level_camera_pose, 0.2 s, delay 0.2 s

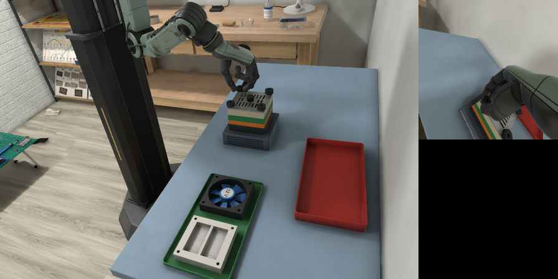R 42 471 903, 0 100 -1, 99 0 10, 16, tips 20 38 148, 31 73 150, 7 72 149, -13 51 68. Camera 623, -7 60 80, 99 12 0
R511618476500600499599500510016t500500500i500500500m500500500r500500500

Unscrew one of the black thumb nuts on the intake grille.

R510618476500600500594500535018t500499500i500501500m500501500r500499501
